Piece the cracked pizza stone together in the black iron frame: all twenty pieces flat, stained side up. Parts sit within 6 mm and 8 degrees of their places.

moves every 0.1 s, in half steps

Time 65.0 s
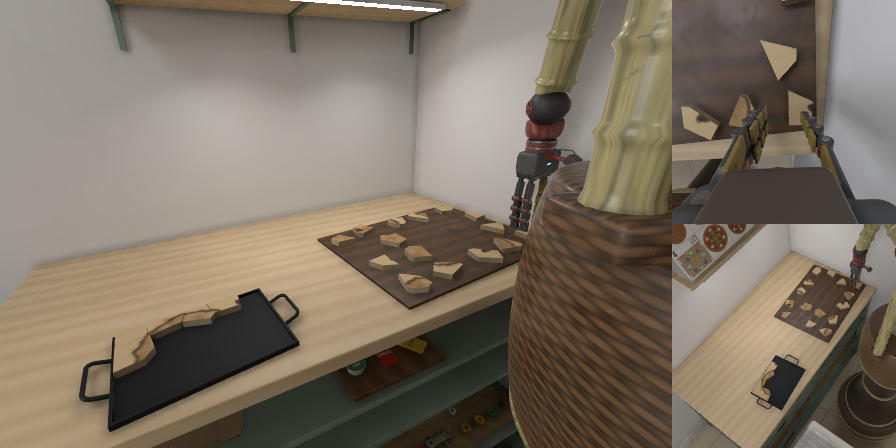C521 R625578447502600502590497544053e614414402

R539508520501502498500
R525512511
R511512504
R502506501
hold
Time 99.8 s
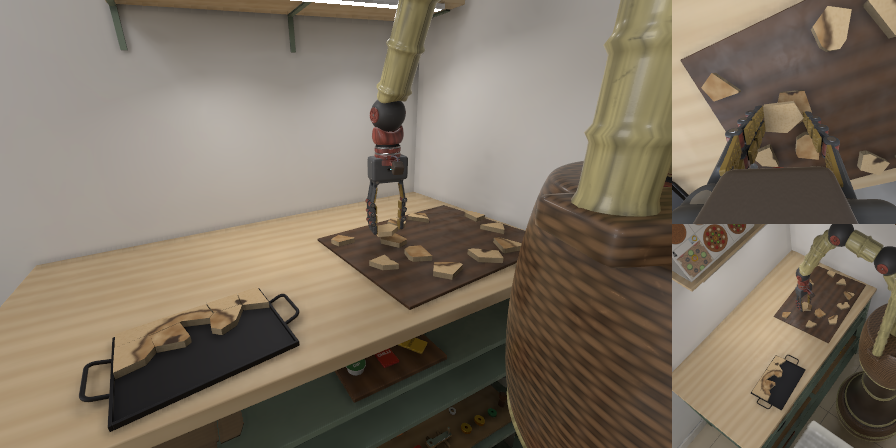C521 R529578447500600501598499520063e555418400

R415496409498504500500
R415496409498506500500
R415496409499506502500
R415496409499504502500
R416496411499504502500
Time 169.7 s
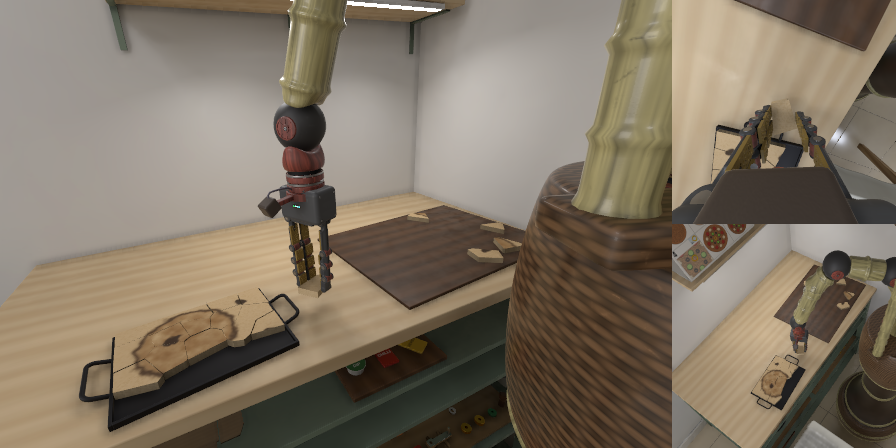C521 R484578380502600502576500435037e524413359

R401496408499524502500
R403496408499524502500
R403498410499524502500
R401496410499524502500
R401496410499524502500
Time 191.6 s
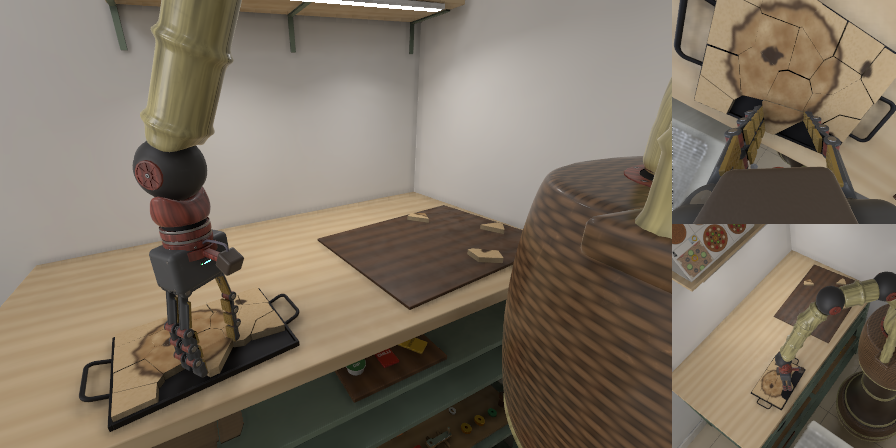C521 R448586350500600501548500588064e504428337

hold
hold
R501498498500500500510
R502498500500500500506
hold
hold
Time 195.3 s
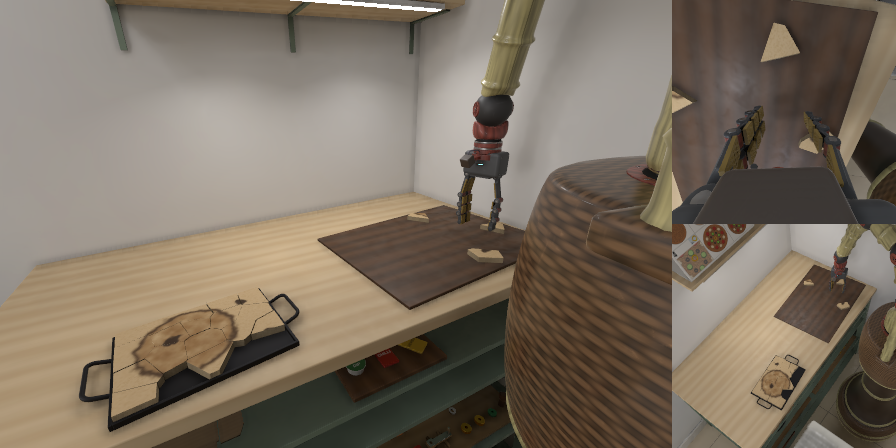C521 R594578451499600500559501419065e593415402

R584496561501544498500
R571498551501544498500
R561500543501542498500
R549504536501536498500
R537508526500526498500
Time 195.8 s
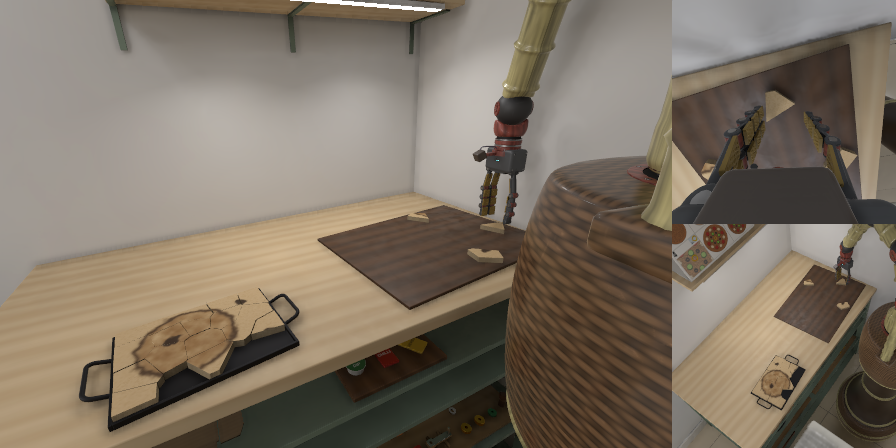C521 R612579463499600500525500403065e605420406

R523510517500514500500
R510510506502504500500
R500508498
hold
hold
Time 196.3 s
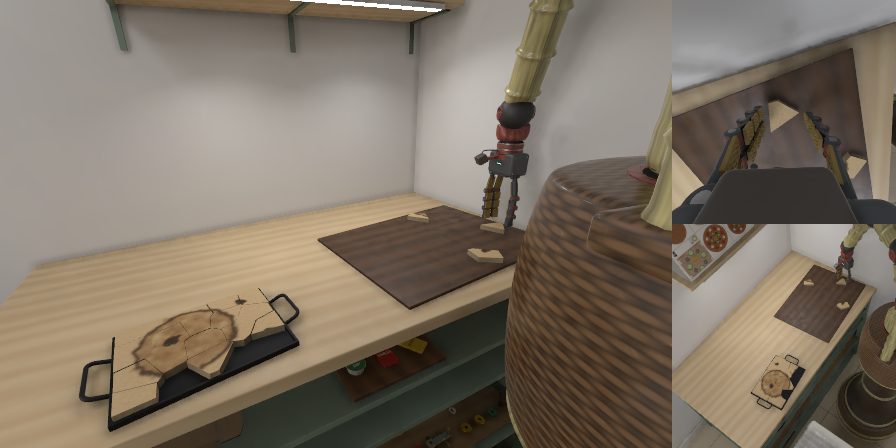C521 R614582465500600501522501402065e606424408

R500496498
hold
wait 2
R495496497
hold
hold
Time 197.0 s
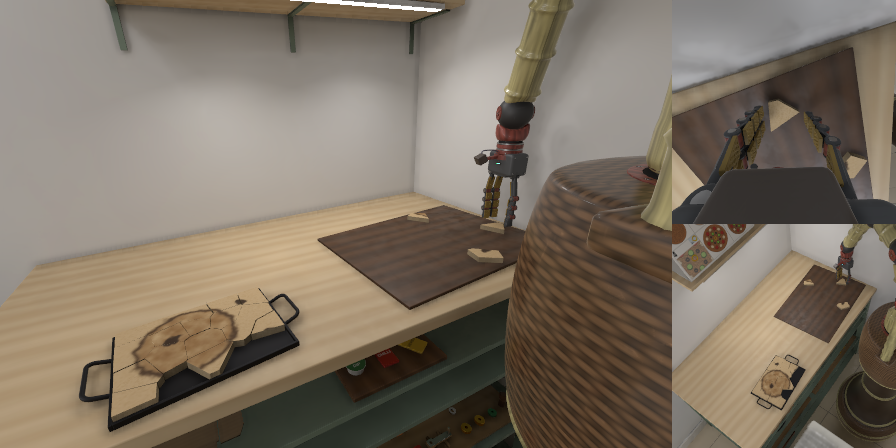C521 R614582465500600501522501402065e606424408

hold
R497506497
R497514497
R499518496
R500516500500502500482
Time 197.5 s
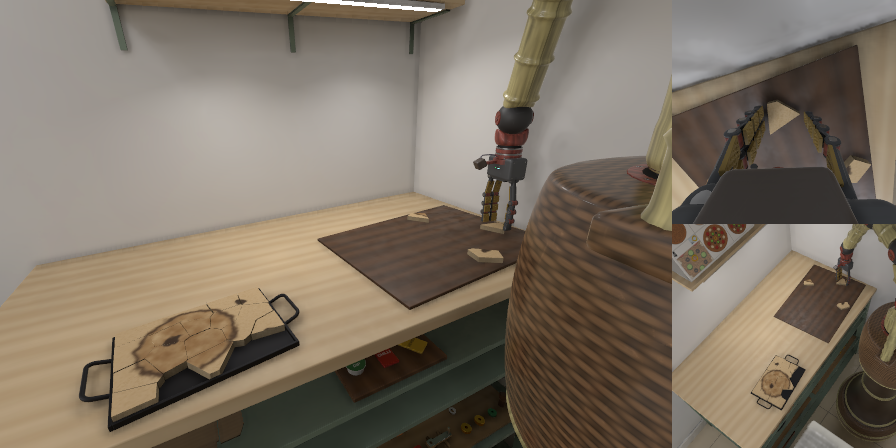C521 R613585465500600501522501402065e606426409

R500512498
hold
hold
R499496496
hold
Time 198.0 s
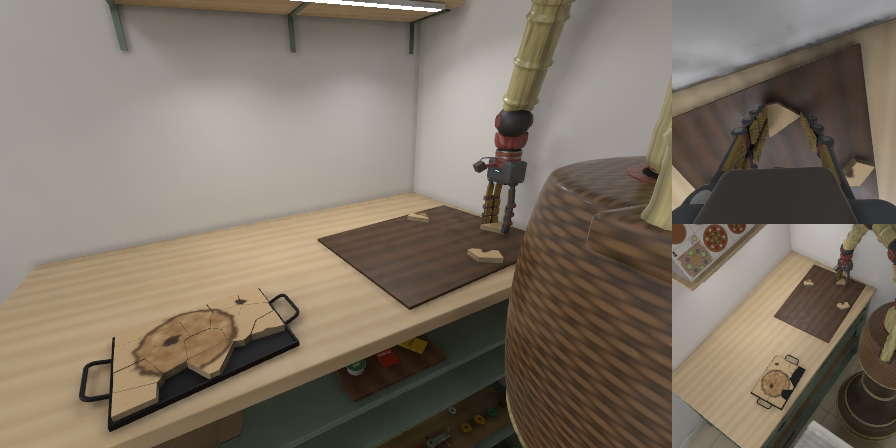C521 R613587465500600500521500402053e606428410

hold
R497484497
R495472495500498500500
R479460482502496500500
R457458465500492498500
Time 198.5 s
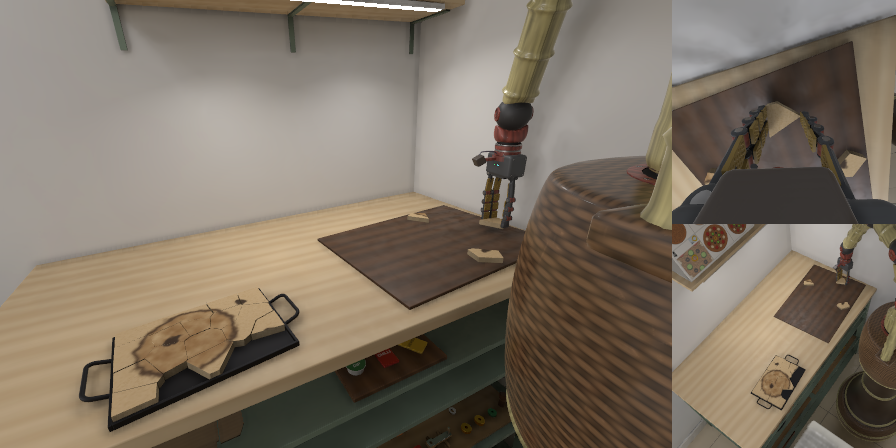C521 R611581463500600501523501403053e605423408

R428466445500486498500
R408480429498480500500
R400492423498478500500
R398496423500476502500
R399498421499476502500
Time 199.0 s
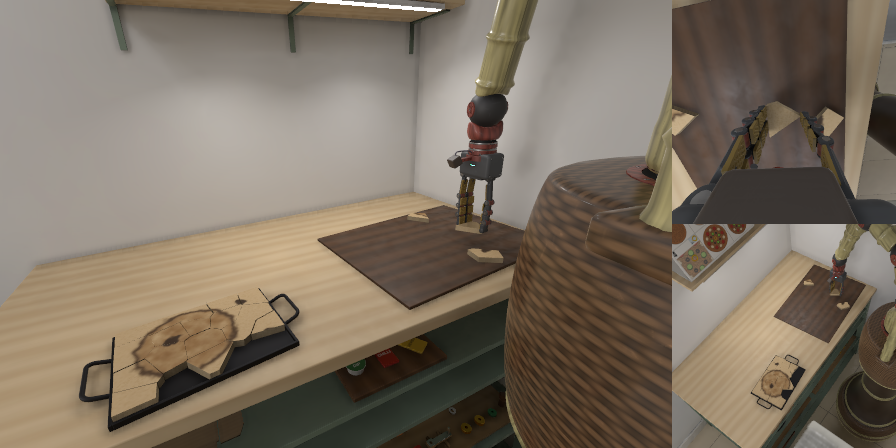C521 R585578444501600501542501409053e590414400

R401498420499476502500
R400496423499476502500
R400498423498478500500
R400498423498478500500
R399498421499476502500
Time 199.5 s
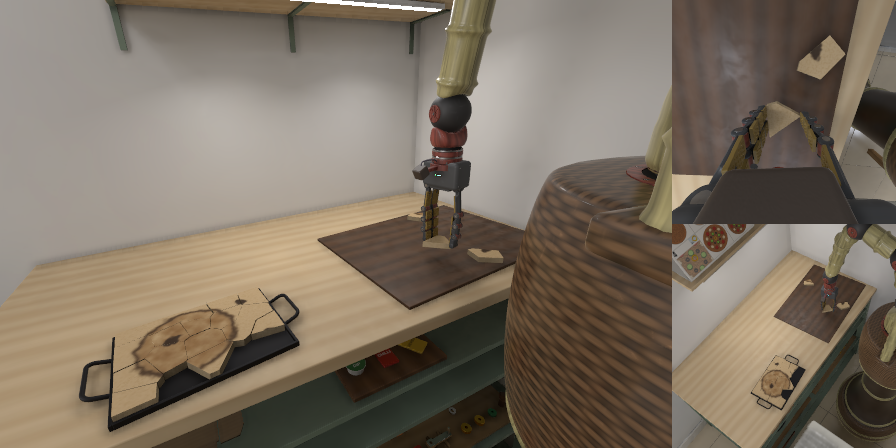C521 R557578423501600501560500420053e570410391

R400498423499476502500
R402496422499476502500
R402496424499476502500
R402498422499476502500
R400498423499478502500
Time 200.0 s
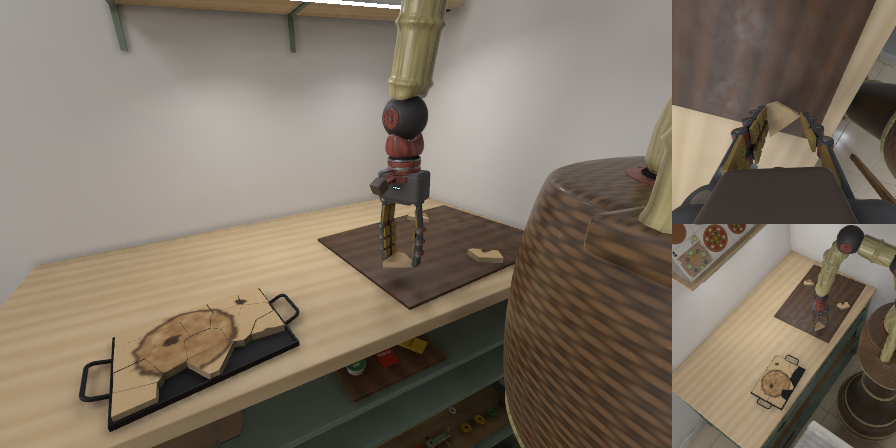C521 R530578402501600501577500436053e550408378

R400498423499478502500
R400498423499476502500
R400498423499476502500
R400496423499476502500
R400496423499476502500
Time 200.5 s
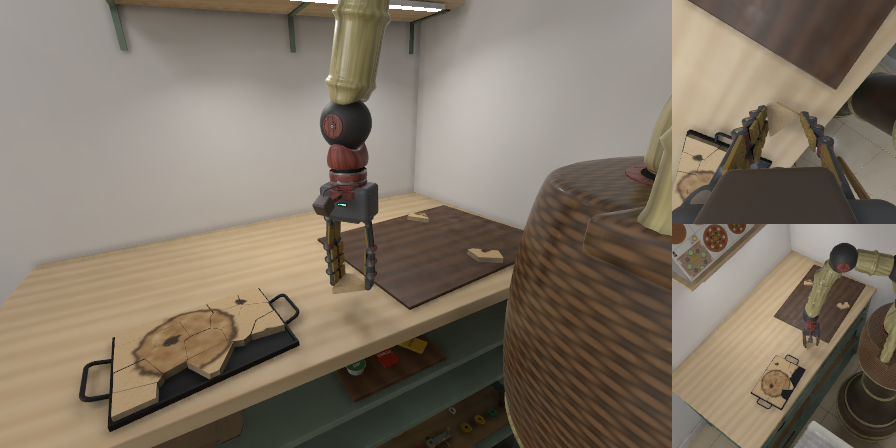C521 R502578381501600501589500455053e533410362

R398496423499478502500
R398496425497478503500
R405498426497476503500
R410496431499476502500
R418498437499476502500
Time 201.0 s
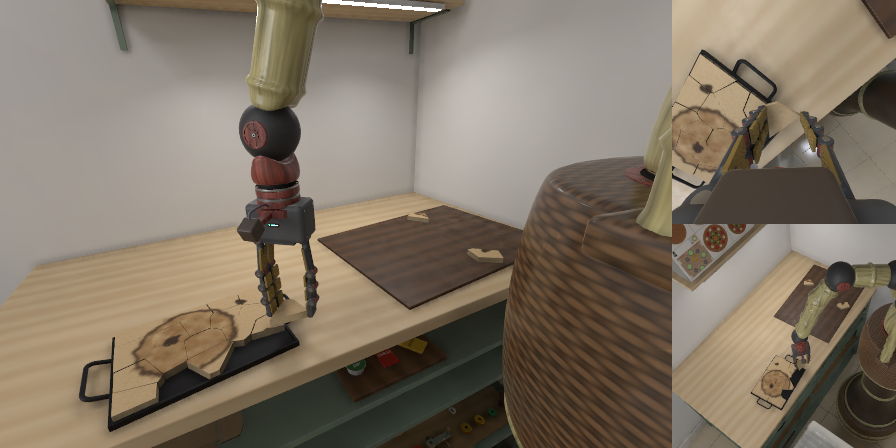C521 R476578362500600501597500475053e519413346

R425498443499476502500
R438502453499478502500
R448506461499480502500
R463510472499484502500
R475514479500488502500
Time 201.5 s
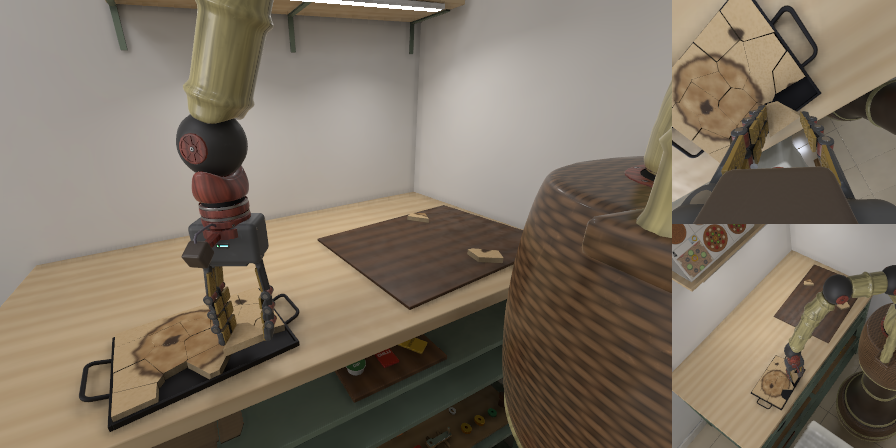C521 R461580351500600501600500493053e512418338

R489514488
R497510497
hold
hold
hold
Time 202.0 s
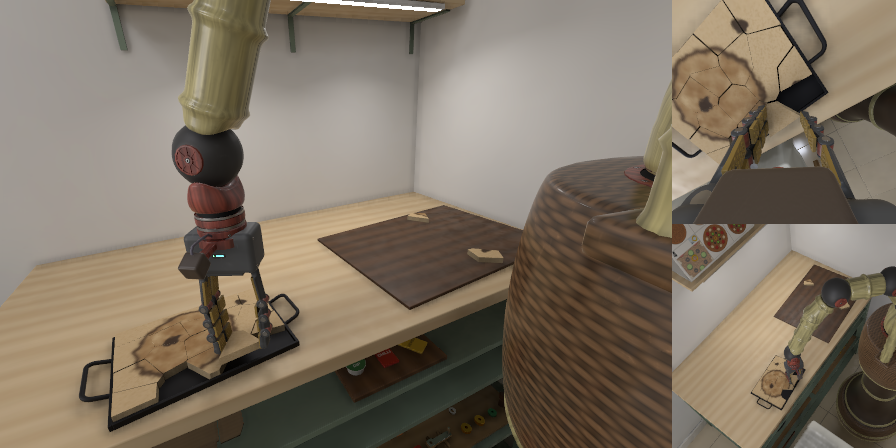C521 R460583350499600501600501495053e510421338

hold
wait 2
R504498499
R506496499
R506496499
hold
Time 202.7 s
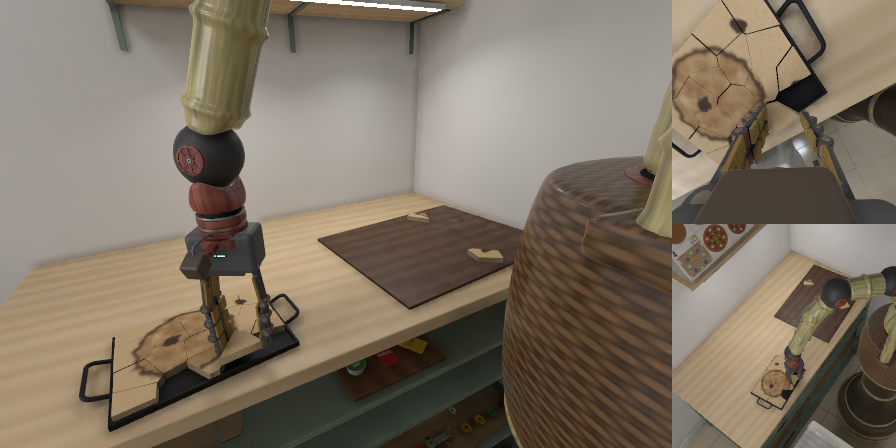C521 R461583350499600501600501495053e510421338

hold
R503500495
R503504493498500499500
R503506495
R502506500
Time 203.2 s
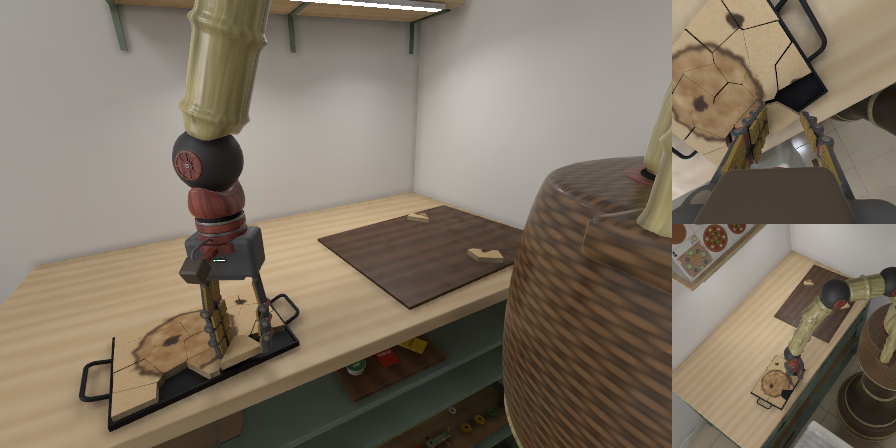C521 R461584349500600500600500495053e509422338

R500506502500500502500
R499504502
R500502500
R502500500
hold
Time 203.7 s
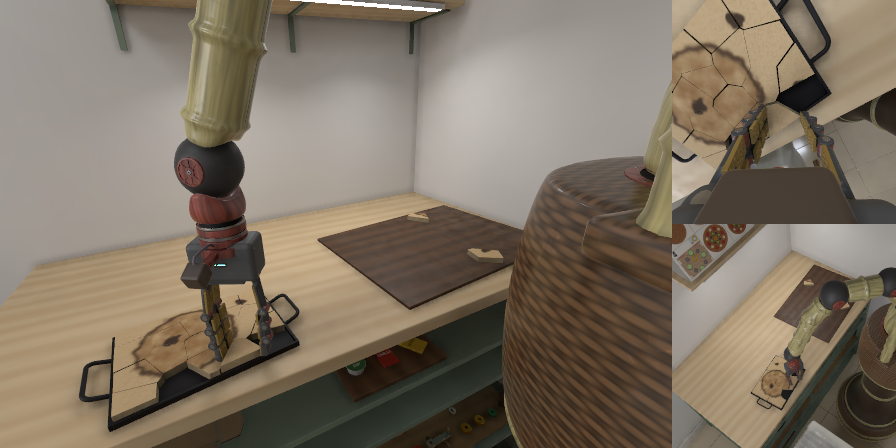C521 R460586350500600500600500495053e508424338

R502498500
hold
hold
R501498498500500500510
R501498498500500500506
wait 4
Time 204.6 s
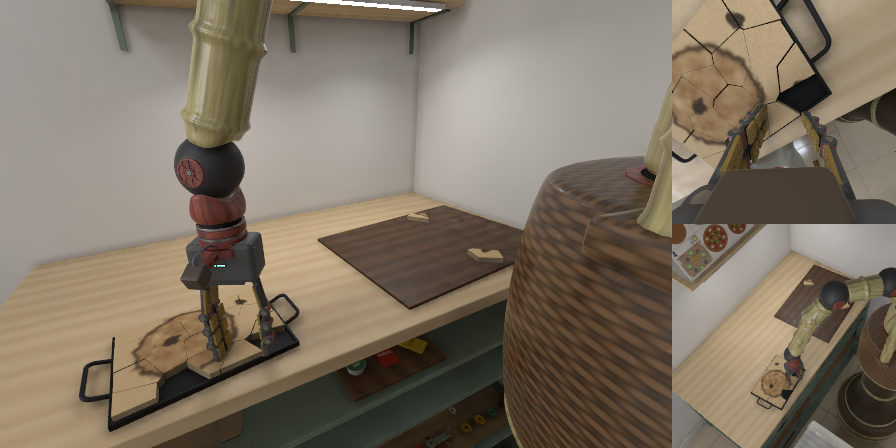C521 R460586350499600500600501495059e508424338

R504490499
R504478499
R516468507
R539462520500498500500
R568466537500496500517
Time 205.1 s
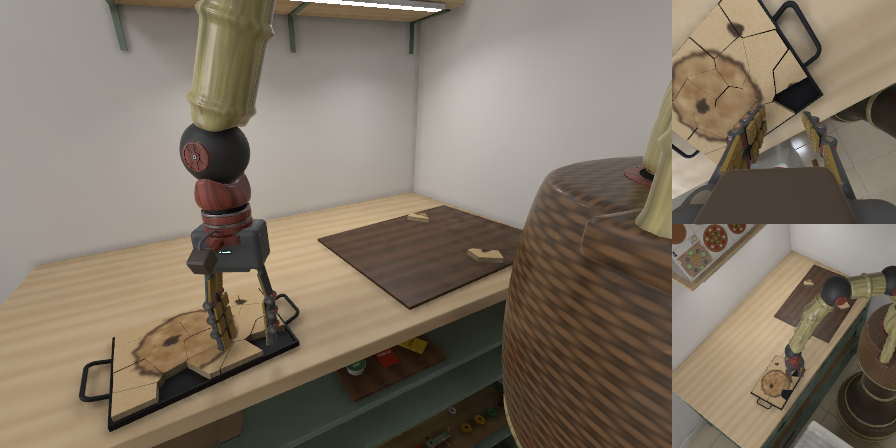C521 R464581352499600500600501496059e512419339

R592476552500496500500
R606488559500494498500
R609496561500494498500
R609498561502494500500
R609498561502494500500
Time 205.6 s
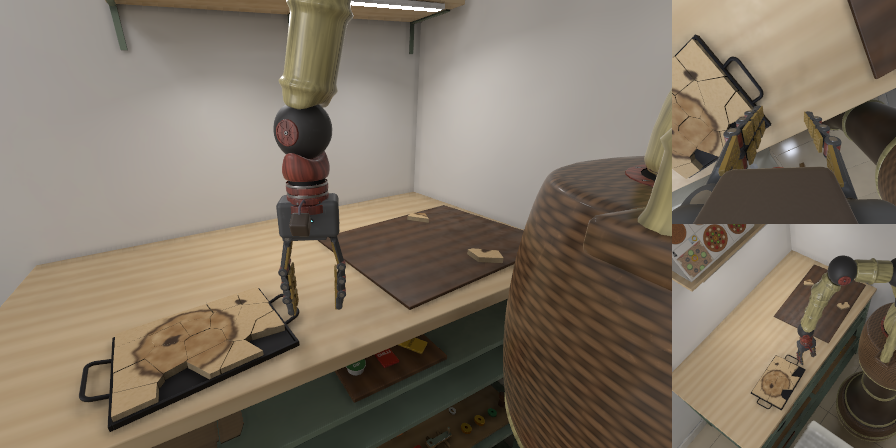C521 R491578368499600500600501501069e525411352

R609496561501494498500
R609498563501494498500
R611498562501492498500
R611498560501492498500
R609498561501494498500
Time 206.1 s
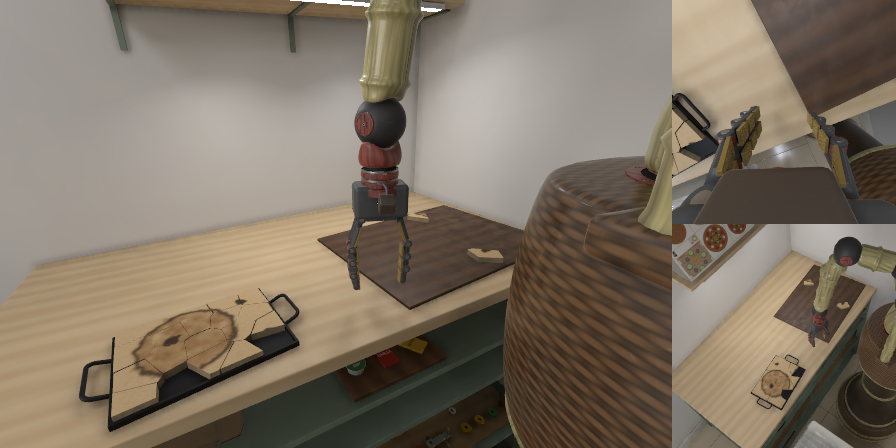C521 R517578383499600500600501507076e541408367

R609498561501494498500
R609496563502494500500
R609498563502494500500
R611498562501494498500
R609498563501494498500
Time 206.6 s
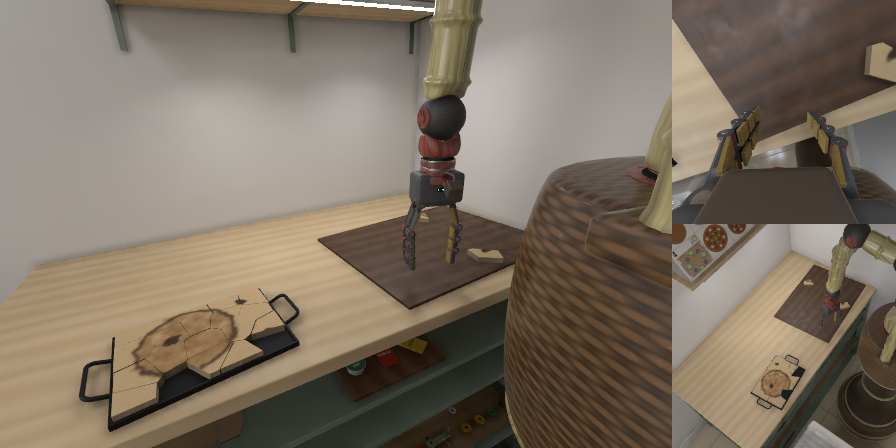C521 R550578402499600500599501513076e561407381

R607498561501494498500
R604498560501494498500
R597498553501494498500
R586498550501494498500
R574498542501492498500
